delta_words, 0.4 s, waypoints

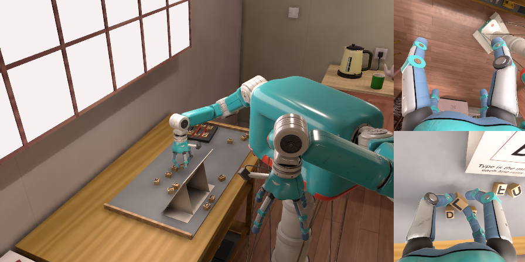R -85 976 1403, 4 99 -12, -92 -1 -38, 23, tips 0 -19 123, 23 0 123, 0 17 123, -98 0 106. L 180 582 627, 0 100 0, -55 0 84, 126, tips 0 73 123, 73 0 123, 0 -73 123, -73 0 123. Base. Camera 1043, -1 49 87, 100 2 0

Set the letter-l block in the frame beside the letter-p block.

R right 19 up 2 away 144 tipaway 1 cw 15 tipleft 2 close 14t500505498i500500500m500492497r500500500 L away 1 B500500500
